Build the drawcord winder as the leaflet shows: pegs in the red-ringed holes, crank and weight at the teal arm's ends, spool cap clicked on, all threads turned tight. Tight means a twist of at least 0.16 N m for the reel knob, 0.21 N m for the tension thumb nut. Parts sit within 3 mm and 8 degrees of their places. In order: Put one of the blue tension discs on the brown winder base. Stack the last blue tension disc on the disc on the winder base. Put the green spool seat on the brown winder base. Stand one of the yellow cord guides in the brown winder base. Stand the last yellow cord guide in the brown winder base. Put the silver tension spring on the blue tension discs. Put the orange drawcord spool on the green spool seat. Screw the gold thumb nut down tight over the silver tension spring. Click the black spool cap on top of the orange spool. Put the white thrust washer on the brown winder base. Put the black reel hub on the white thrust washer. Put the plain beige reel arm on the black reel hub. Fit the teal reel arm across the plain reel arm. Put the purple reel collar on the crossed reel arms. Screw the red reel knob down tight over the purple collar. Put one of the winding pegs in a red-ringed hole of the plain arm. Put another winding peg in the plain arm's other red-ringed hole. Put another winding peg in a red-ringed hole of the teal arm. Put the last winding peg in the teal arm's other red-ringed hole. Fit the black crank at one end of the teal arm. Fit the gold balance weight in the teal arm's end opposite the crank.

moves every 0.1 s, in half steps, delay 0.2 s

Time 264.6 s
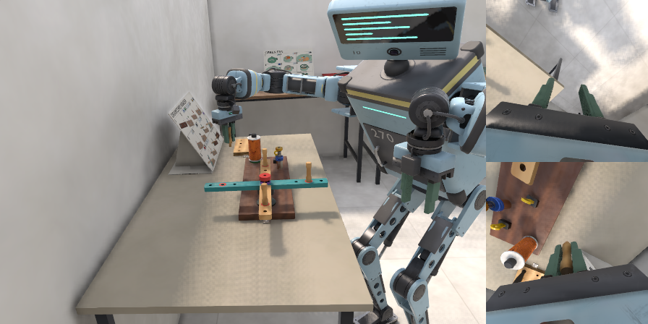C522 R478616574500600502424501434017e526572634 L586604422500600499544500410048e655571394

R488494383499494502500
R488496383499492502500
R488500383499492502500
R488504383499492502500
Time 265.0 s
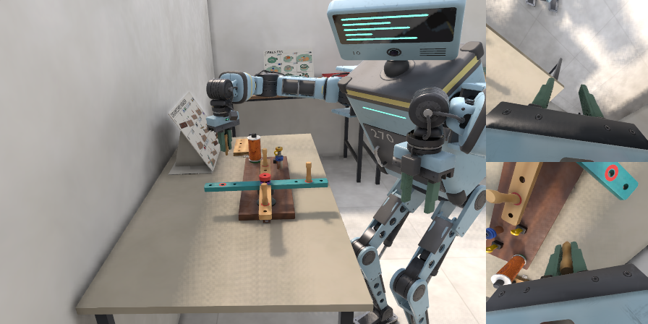C522 R476615548500600501428501431017e517571613 L586604422500600499544500410048e654571394

R487510385499494502500e486490392
R488516399499494502500e493498400
R492524423e497510422
R496532452500498500500e501512452
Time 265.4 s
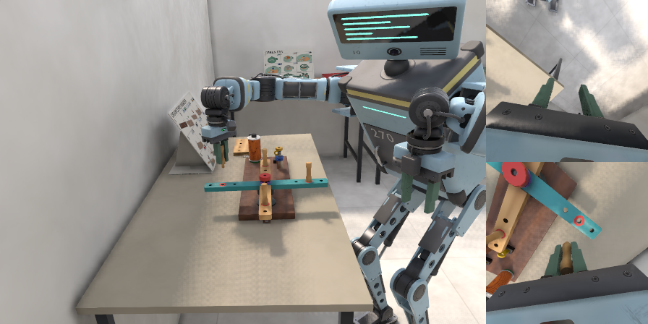C522 R474617523500600501432501427017e514570589 L586604422500600499544500410048e655570394

R497530479500498500500e501512477
R498524496
R499518502
hold
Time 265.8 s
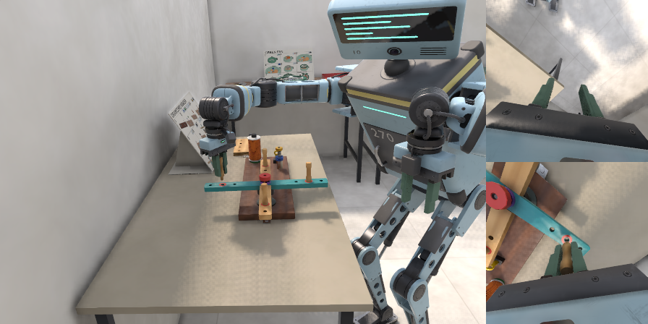C522 R474623516500600501433501426017e514573583 L586604422500600499544500410048e655570394

R500502500
R500502500
hold
hold
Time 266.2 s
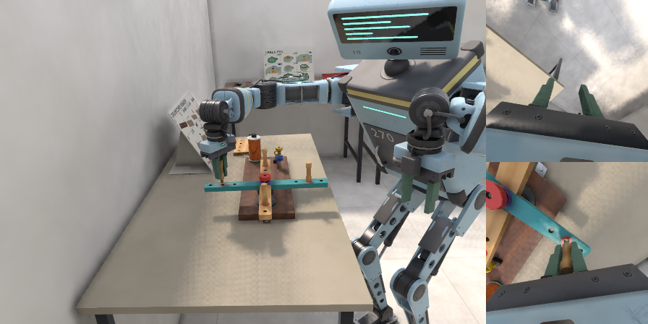C522 R474624516500600501433501426017e514573583 L586604422500600499544500410048e655570394

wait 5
R502502501
R502504501
R502506501
R500508500
R500510500
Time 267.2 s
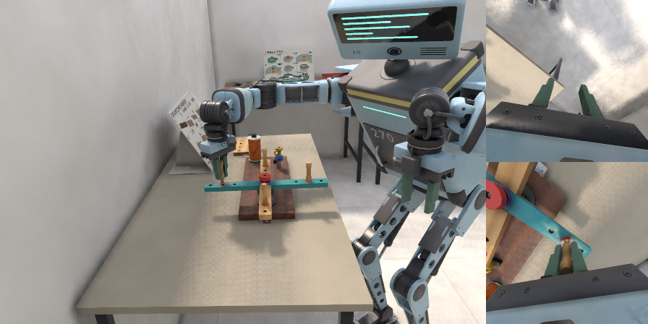C522 R474625516500600501433501426017e514574583 L586604422500600499544500410048e655570394

R500512500
R500512500
R500512500
R500510500
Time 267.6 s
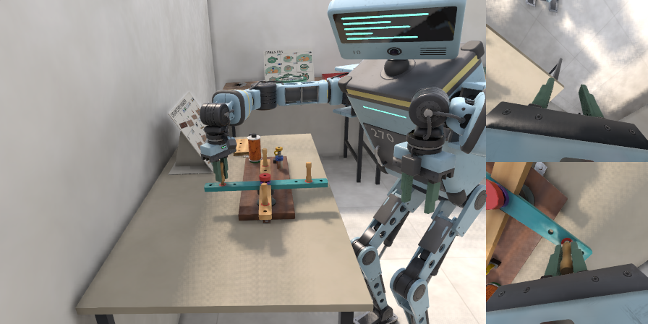C522 R474627516500600501433501426017e514575583 L586604422500600499544500410048e655570394

R500510500
R500508500
hold
hold
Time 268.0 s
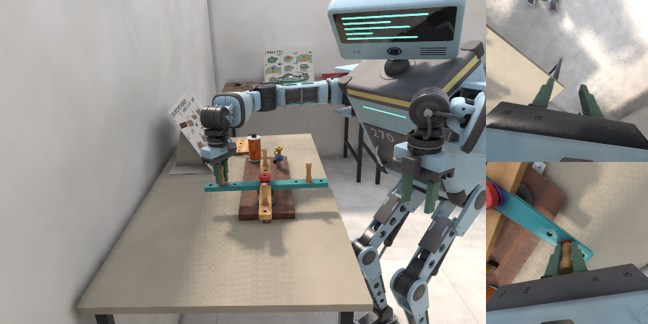C522 R474630516500600501433501426017e514576583 L586604422500600499544500410048e655570394

R501500498
hold
R500500500500500500531
R500500500
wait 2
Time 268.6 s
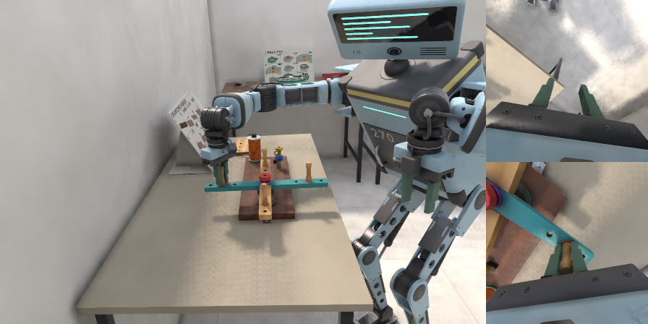C522 R474630516500600501433501426024e514576583 L586604422500600499544500410048e655570394

hold
hold
R500486500
R500458500
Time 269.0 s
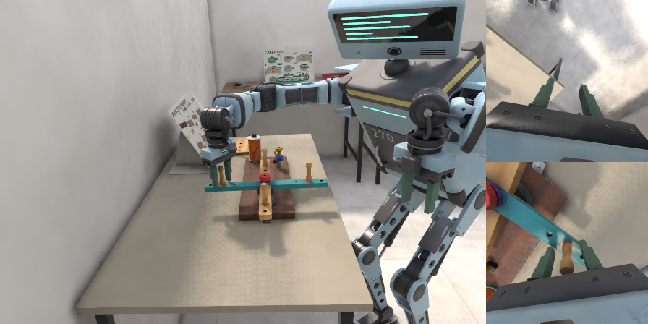C522 R474630516500600501433501426048e514576583 L586604422500600499544500410048e655570394

R500434500
R502426501
R504430514
R509444539
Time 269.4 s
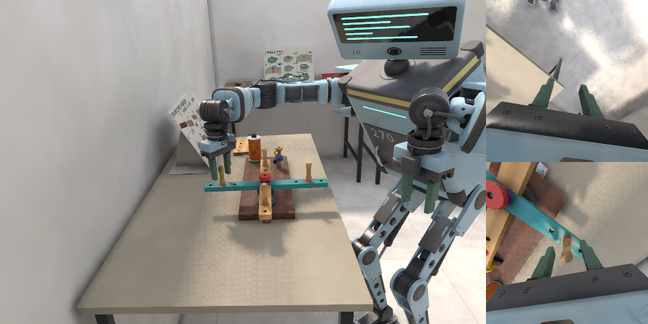C522 R474620516500600501433500426048e514570583 L586604422500600499544500410048e655570394

R515462570
R521472599
R526480616
R528490620
